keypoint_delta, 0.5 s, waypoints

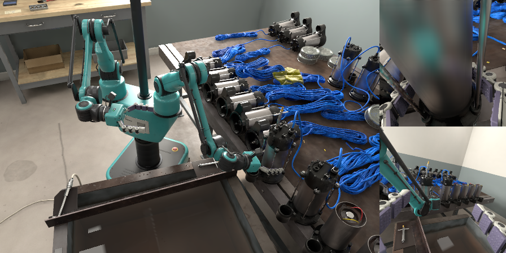R -137 679 814, 99 1 -15, -15 0 -99, 116. L 406 949 850, 90 32 30, 31 0 -95, 95. Camera 1031, 1 66 75, 100 -2 0

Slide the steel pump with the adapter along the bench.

R499500501 L492497510496498516503498487
